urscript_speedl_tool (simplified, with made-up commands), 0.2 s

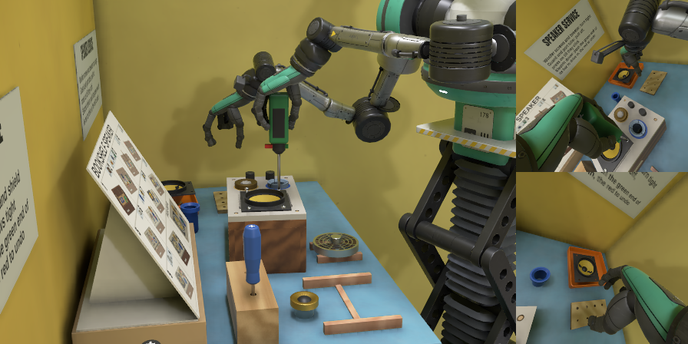R -91 398 1546, -1 100 0, -91 0 41, 60, tips 15 9 124, 24 84 125, 6 84 125, -10 40 66, -21 39 60. L 39 303 1330, -1 100 5, 95 2 -30, 35, tips 21 -21 124, 20 -73 126, 4 -69 125, -13 -64 120, -28 -66 109. Base. Camera 593, 0 30 96, 100 2 0

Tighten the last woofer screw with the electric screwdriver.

right: speedl(in_tool([0.000, 0.000, 0.000, 0.00, 0.00, 0.00]), a=5)
right: rq_move(94)
right: set_thumb([0.000, 0.000, 0.000])
right: set_index([0.000, 0.000, 0.000])
right: set_middle([0.000, 0.000, 0.000])
right: set_ring([0.000, 0.000, 0.000])
right: set_little([0.000, 0.000, 0.000])
left: speedl(in_tool([0.001, -0.002, -0.002, 0.02, 0.00, -0.65]), a=5)
left: rq_move(201)
left: set_thumb([0.000, 0.000, 0.000])
left: set_index([0.000, 0.000, 0.000])
left: set_middle([0.000, 0.000, 0.000])
left: set_ring([0.000, 0.000, 0.000])
left: set_little([0.000, 0.000, 0.000])
set_base([0.000, 0.000, 0.00])
